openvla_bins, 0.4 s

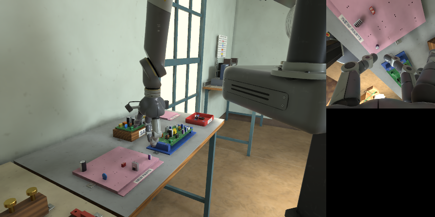R -45 119 835, -3 95 31, -37 -30 88, 16, tips 0 -21 176, 30 124 157, 0 19 178, -30 121 161. Base. Camera 419, 1 -96 -26

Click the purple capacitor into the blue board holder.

124 159 128 128 128 128 27 128 128 128 128 128 128 128 128 128 128 128 129 128 128 128
